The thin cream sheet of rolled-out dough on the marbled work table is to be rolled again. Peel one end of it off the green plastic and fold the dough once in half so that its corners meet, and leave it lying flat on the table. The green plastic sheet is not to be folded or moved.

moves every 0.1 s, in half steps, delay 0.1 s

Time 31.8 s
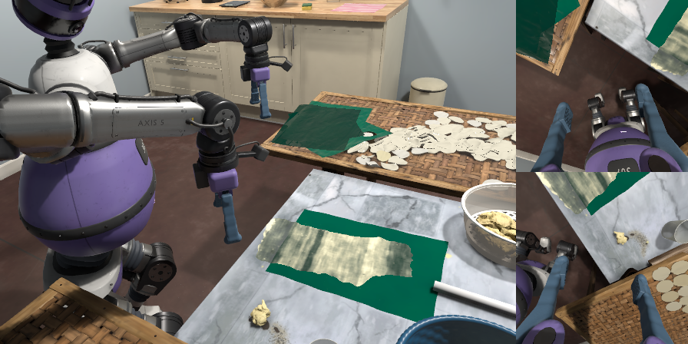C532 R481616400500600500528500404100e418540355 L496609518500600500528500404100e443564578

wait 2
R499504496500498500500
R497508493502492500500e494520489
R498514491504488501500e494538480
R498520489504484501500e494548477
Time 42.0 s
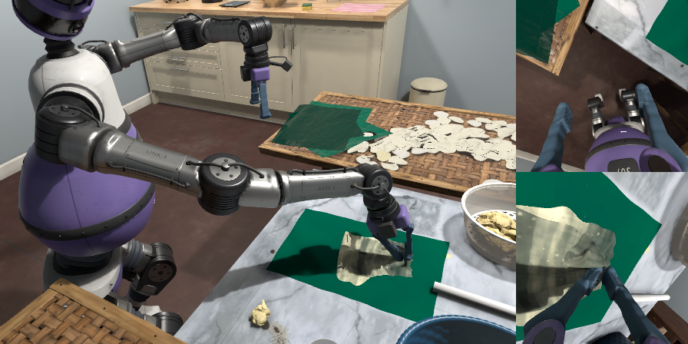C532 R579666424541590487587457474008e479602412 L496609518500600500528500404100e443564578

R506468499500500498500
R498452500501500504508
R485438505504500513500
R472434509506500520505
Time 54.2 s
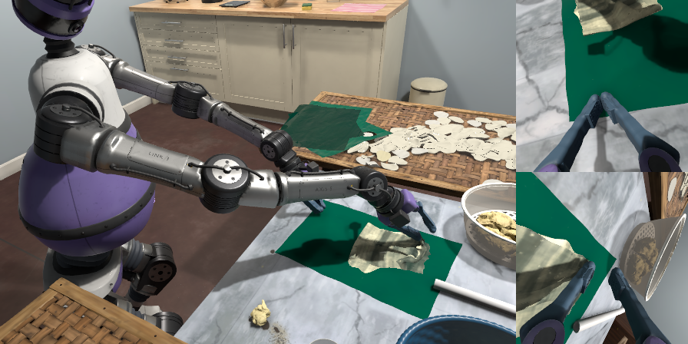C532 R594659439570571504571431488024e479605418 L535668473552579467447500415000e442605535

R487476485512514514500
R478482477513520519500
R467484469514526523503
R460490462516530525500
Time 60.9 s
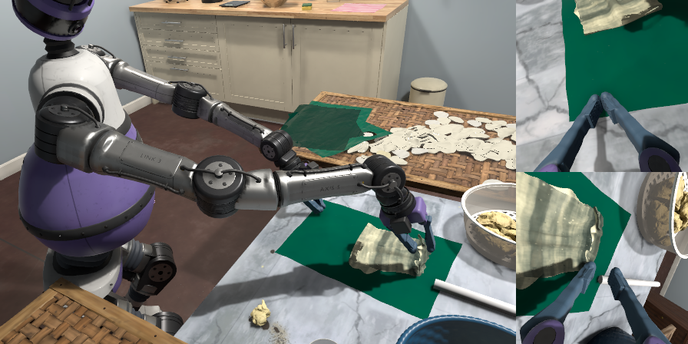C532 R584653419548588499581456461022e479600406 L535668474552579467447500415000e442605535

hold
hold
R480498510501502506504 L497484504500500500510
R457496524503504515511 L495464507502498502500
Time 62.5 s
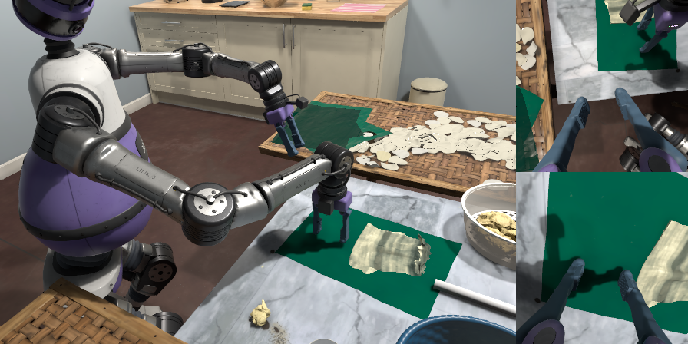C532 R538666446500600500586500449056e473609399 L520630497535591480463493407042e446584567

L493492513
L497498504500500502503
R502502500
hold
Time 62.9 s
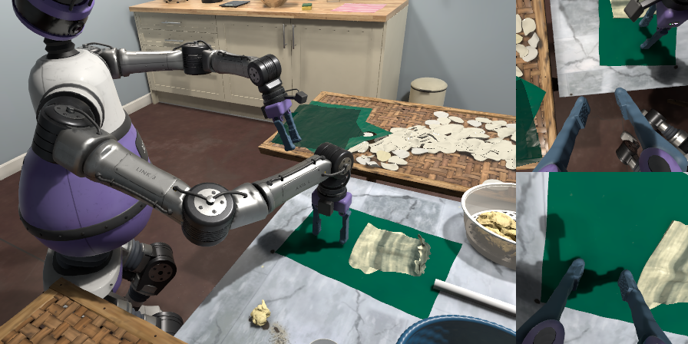C532 R538666446500600500586500449056e473610399 L518629500532593480465492407043e446583569

R500500500
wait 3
R500502500
R500506500
R500510500
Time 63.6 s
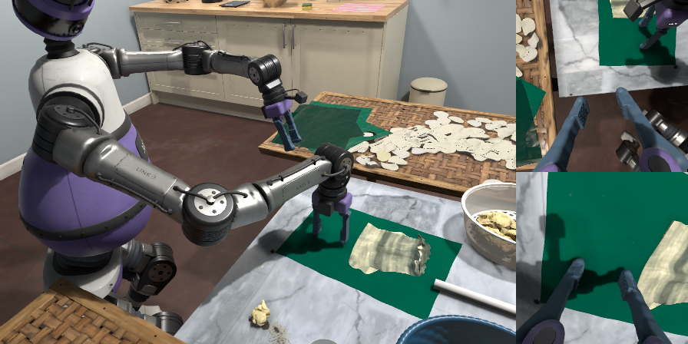C532 R538667446500600500586500449056e473610399 L518629500532593480465492407045e446583569

R500512500
R500512500
R498510502
R500500500
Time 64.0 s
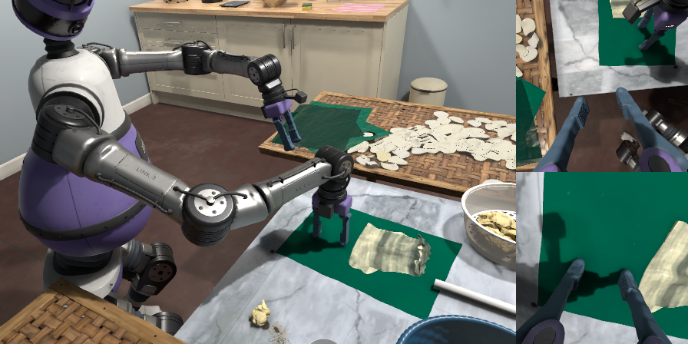C532 R538668446500600500586500449056e473610400 L518628500532593480465492407045e446583569

R500500500
hold
hold
hold
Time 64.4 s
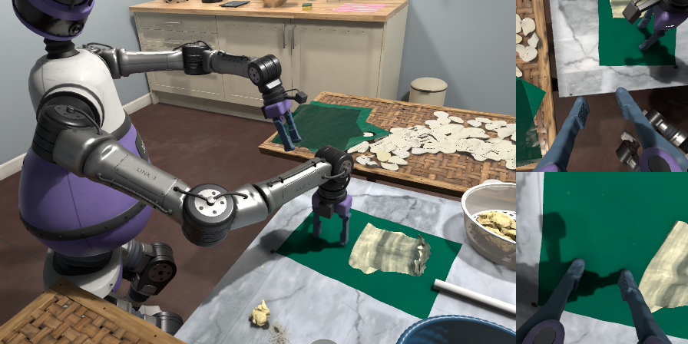C532 R538668446500600500586500449056e473610400 L518629500532593480465492407045e446583569

hold
R498502500
R498504500
R495504495500498500500
R492504490500494500500
R485504481500492500500
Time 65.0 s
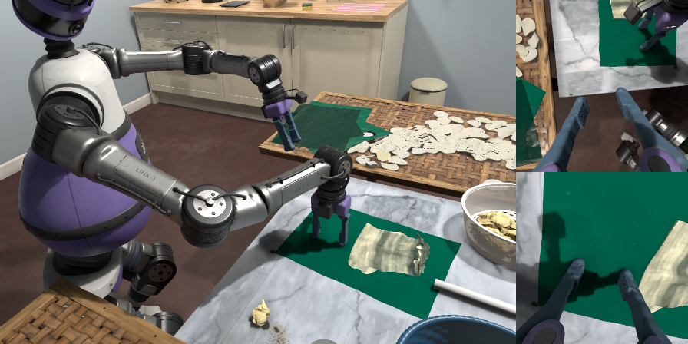C532 R537668445500600500586500450056e472611399 L518629500532593480465492407045e446583569

R482504476500490500500
R481504474500490500500
R480504476500490500500
R480504476500488500500
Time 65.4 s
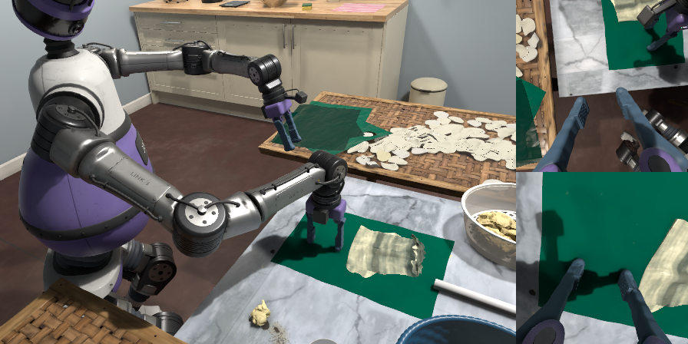C532 R533668440500600500590500456056e470611393 L518629500532593480465492407045e446583569

R484504477500490500500
R487504481500492502500
R492504488
R495504495500498500500
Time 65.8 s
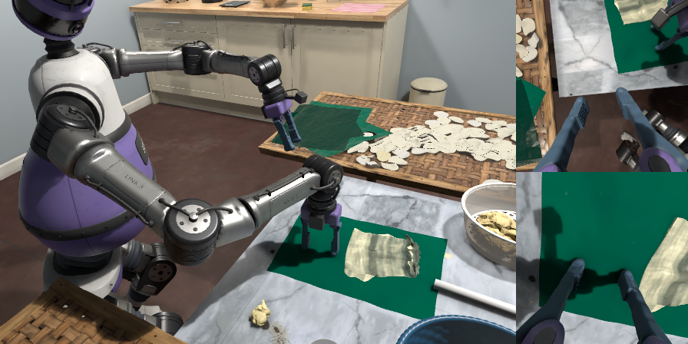C532 R530668436500600500593500462056e467610388 L518629500532593480465492407045e446583569

hold
hold
hold
R506480499498498498497
R518454499498494491490
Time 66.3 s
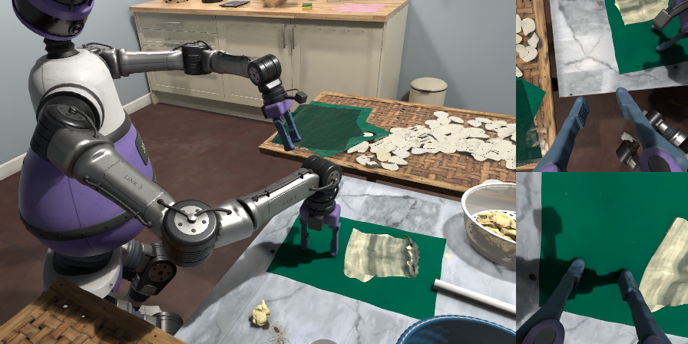C532 R530668436500600501593500463056e466610387 L518629500532593480465492407045e446583569

R542444502498488479500
R566452506497482471488
R582464509499478465500
R590474511499478463492
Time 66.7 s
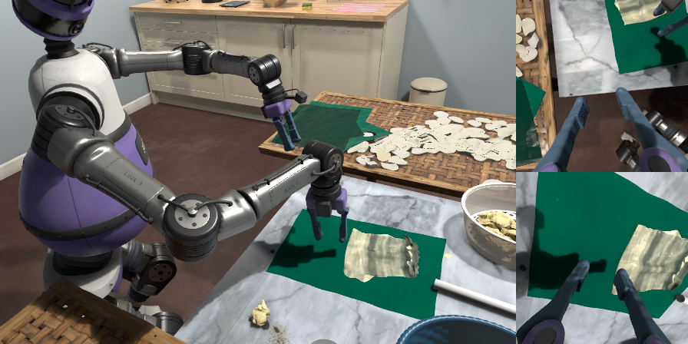C532 R539658436514599499595486471038e468607387 L518629500532593480465492407045e446583569

R590486509497480463500
R590496509495480462494
R588508507493478464500
R586518506491478464497
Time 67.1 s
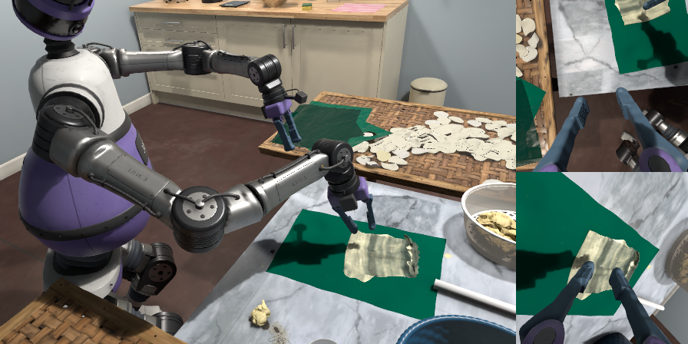C532 R559654438541591501591460487025e471606391 L518629500532593480465492407045e446583569

R585528504493484464500e512510533
R579536503496490467500
R560534503499496473500
R538532501499500484500
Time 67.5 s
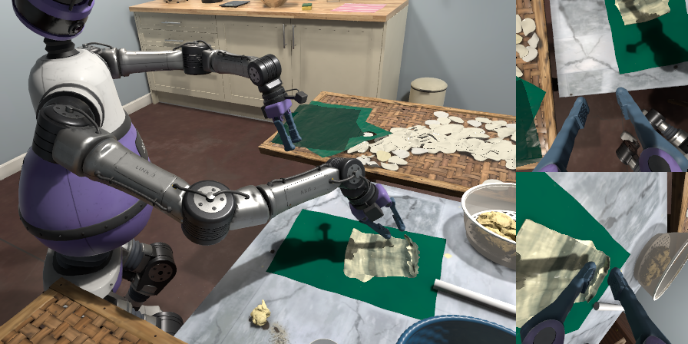C532 R578659439562578503578438501022e473608399 L518629500532593480465492407045e446583569

R528520501500500490500
R524508501501500492500
R524500501501500492500
R524500501501500494500
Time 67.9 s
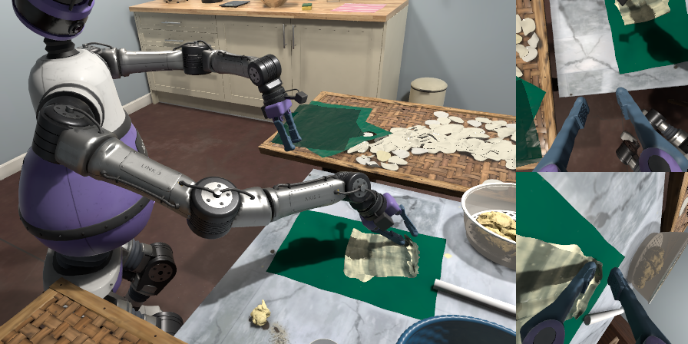C532 R585664440569572503572431501022e475610406 L518629500532593480465492407045e446583569

R524500501499500494500
R522498502500500492500
R518498501
R512496500501502496500
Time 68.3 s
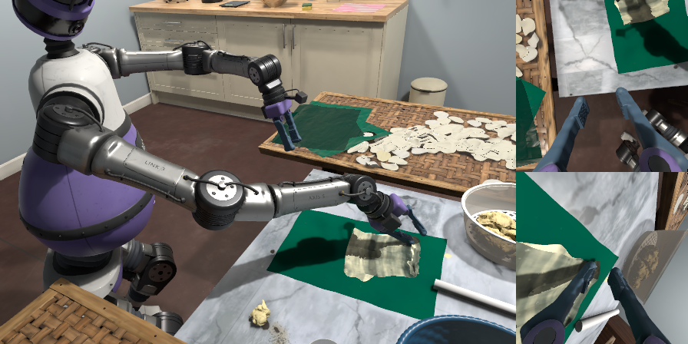C532 R590664440573568504568427501022e476610411 L518629500532593480465492407045e446583569

R506488499
R502482500500500500500
R500486500
hold
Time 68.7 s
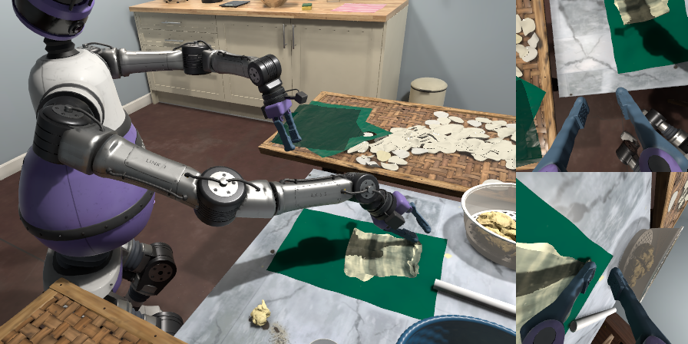C532 R592661440574567503567426500022e477609412 L518629500532593480465492407045e446583569

hold
hold
R494476499500500508504
R488450500499498516513
R478430498499500524500
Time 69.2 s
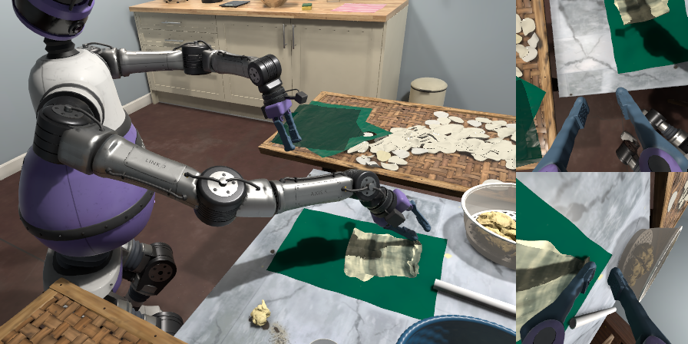C532 R591659440572569503569428500022e477608411 L518629500532593480465492407045e446583569

R468424498502502533518
R460424494503506535500
R454430495506510534508
R451444493506514532500
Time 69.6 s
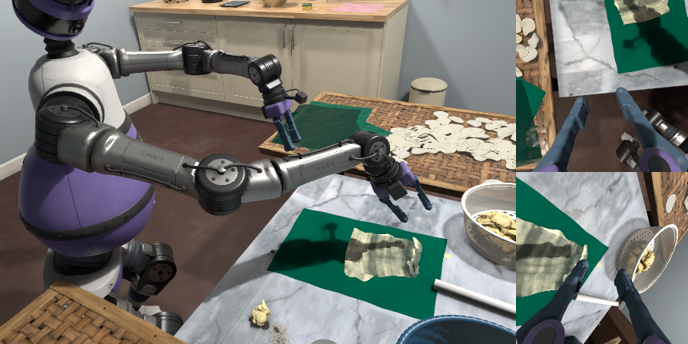C532 R585643439555583503583445498044e480598408 L518629500532593480465492407045e446583569

R449456492505516529503
R458472494504514523500
R470484496503510515500
R484494497502506509500
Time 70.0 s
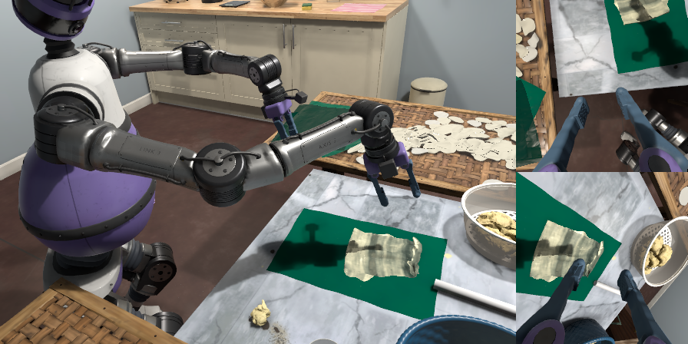C532 R575632438538593502592463487054e480593407 L518629500532593480465492407045e446583569

hold
hold
hold
hold
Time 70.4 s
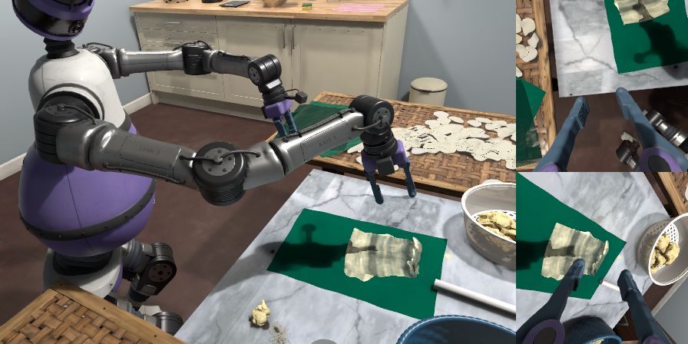C532 R573631438534594502593467484054e480592406 L518629500532593480465492407045e446583569

hold
hold
hold
hold
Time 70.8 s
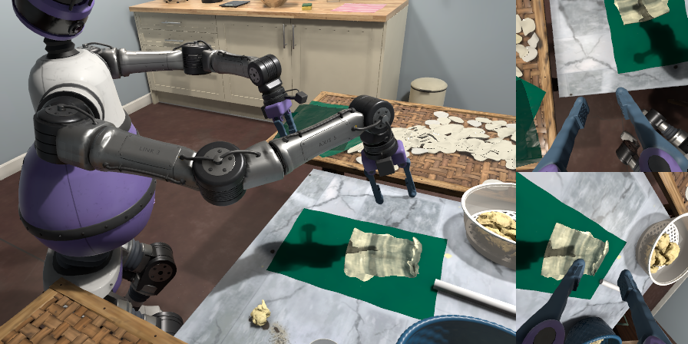C532 R573632437534594502593467484054e480592406 L518629500532593480465492407045e446583569

hold
hold
hold
hold
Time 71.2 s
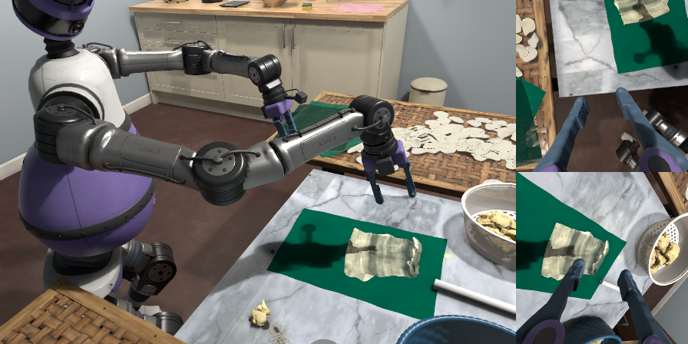C532 R573632437534594502593467484054e480592406 L518629500532593480465492407045e446583569

done
